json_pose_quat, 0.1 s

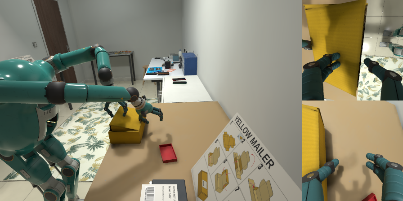R 725 -10 877, 37 43 -82, 93 -10 36, 66, tips 0 -42 146, 12 40 147, -12 40 147. L 522 7 910, 14 -1 -99, -99 2 -14, 57, tips 0 36 145, 12 -38 146, -12 -37 146. Base. Camera 800 -854 1357, -9 91 -39, 100 7 -7
{"right": {"position": [0.725, -0.010, 0.877], "rotation": [0.026, -0.679, -0.671, -0.296], "gripper": 0.066, "thumb": [0.000, -0.042, 0.146], "index": [0.012, 0.040, 0.147], "middle": [-0.012, 0.040, 0.147]}, "left": {"position": [0.522, 0.007, 0.910], "rotation": [0.047, -0.697, 0.713, -0.053], "gripper": 0.057, "thumb": [0.000, 0.036, 0.145], "index": [0.012, -0.038, 0.146], "middle": [-0.012, -0.037, 0.146]}, "base": [0.000, 0.000, 0.000]}

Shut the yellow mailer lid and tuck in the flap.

{"right": {"rotation": [0.024, -0.679, -0.671, -0.298], "gripper": 0.067, "thumb": [0.000, -0.043, 0.146], "index": [0.012, 0.041, 0.146], "middle": [-0.012, 0.041, 0.146]}, "left": {"position": [0.485, 0.007, 0.912], "rotation": [0.043, -0.697, 0.714, -0.048], "gripper": 0.072, "thumb": [0.000, 0.047, 0.146], "index": [0.012, -0.046, 0.147], "middle": [-0.012, -0.045, 0.147]}}
